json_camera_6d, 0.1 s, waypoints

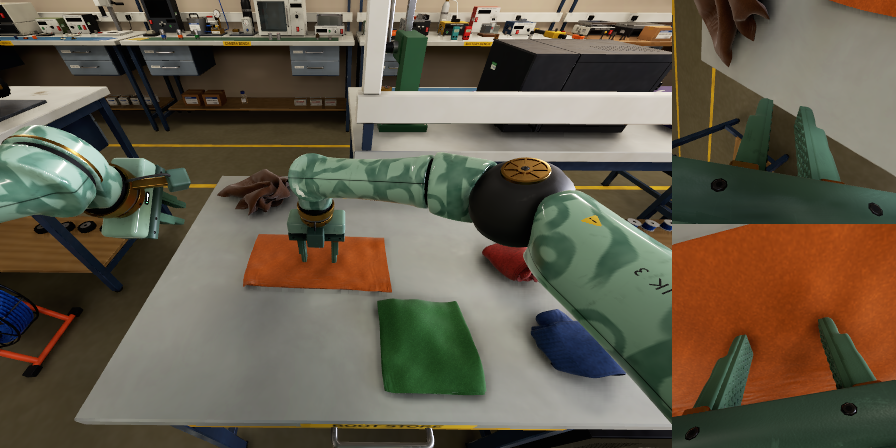R -38 72 579, 0 73 68, 100 2 -2, 56. L -292 -21 468, 0 15 99, 0 99 -15, 20. Base. Head 0 43. Camera 1267, 0 -73 -68
{"right": {"position": [-0.038, 0.072, 0.579], "rotation": [0.031, -0.682, 0.731, 1.000, 0.021, -0.023], "gripper": 0.056}, "left": {"position": [-0.292, -0.021, 0.468], "rotation": [1.000, 0.004, 0.003, -0.004, 0.989, -0.147], "gripper": 0.020}, "base": [0.000, 0.000, 0.000], "head": [0.000, 0.752]}

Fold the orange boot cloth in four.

{"right": {"position": [-0.038, 0.075, 0.582], "rotation": [0.031, -0.681, 0.731, 1.000, 0.021, -0.023], "gripper": 0.056}, "left": {"position": [-0.292, -0.021, 0.468], "rotation": [1.000, 0.006, -0.003, -0.006, 0.989, -0.147], "gripper": 0.020}, "base": [0.000, 0.000, 0.000], "head": [0.000, 0.753]}
